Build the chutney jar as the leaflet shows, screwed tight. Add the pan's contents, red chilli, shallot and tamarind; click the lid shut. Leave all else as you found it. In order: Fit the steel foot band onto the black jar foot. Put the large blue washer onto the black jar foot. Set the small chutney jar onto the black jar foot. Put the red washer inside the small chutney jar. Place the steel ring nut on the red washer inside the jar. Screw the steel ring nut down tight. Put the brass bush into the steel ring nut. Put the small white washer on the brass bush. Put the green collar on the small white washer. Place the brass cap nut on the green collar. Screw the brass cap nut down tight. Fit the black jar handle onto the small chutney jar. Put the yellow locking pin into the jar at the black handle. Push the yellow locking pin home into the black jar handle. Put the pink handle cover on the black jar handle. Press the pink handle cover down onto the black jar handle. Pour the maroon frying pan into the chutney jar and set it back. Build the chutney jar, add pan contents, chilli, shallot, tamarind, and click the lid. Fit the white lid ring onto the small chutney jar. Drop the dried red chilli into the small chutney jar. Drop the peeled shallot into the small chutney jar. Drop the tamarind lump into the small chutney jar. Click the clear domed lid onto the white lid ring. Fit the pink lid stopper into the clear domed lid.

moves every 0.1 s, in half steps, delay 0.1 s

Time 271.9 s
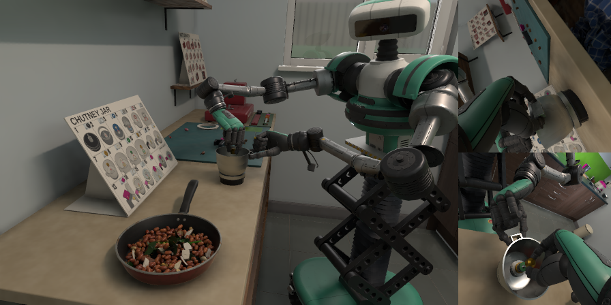C519 R507584502500600500579500438005t515533624i516562626m507544566r490542560l479541554e547542568 L524588507408531476525500403012t515472624i516435625m506457571r490460563l479461557e605568417

Lm500500497r500500497l500500498
Lm500500497r500500497l500500498
hold
R500502500 Lm500500497r500499497l500499498
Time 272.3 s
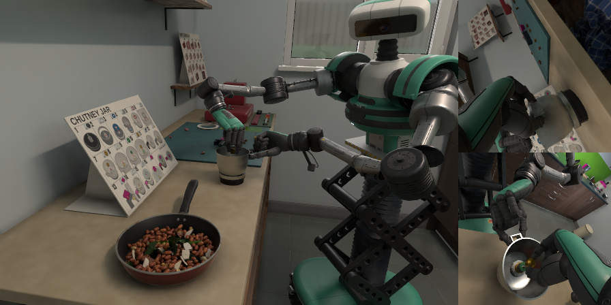C519 R507584502500600500579500438005t515533624i516562626m507544566r490542560l479541554e547542568 L524589506408532476525500403011t515472624i515435625m506456568r490460560l479460554e606568417

R500506500502500502500
R502508498502500504500 Lm500500497l500499498
R502508498502500504500
R500510500502500504500 Lm500499498r499499499l500499499
